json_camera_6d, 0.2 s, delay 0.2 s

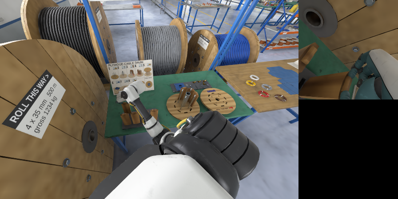R -177 24 724, -4 33 94, -99 8 -7, 14, tips 18 26 107, 17 66 108, 6 44 66, -10 41 59, -21 40 53. Base. Head -41 51. Camera 1546, 0 -63 -78
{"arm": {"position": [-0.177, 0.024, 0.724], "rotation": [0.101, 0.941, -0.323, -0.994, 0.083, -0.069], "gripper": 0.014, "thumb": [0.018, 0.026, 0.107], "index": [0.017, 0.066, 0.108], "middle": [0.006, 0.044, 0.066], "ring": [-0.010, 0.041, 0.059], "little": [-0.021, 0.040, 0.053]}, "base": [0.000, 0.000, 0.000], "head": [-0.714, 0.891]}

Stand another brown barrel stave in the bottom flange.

{"arm": {"position": [-0.098, -0.001, 0.739], "rotation": [-0.311, 0.899, -0.307, -0.944, -0.257, 0.205], "gripper": 0.001, "thumb": [0.019, 0.042, 0.100], "index": [0.020, 0.050, 0.100], "middle": [0.006, 0.045, 0.063], "ring": [-0.010, 0.042, 0.056], "little": [-0.021, 0.042, 0.051]}, "base": [0.000, 0.000, 0.000], "head": [-0.714, 0.891]}
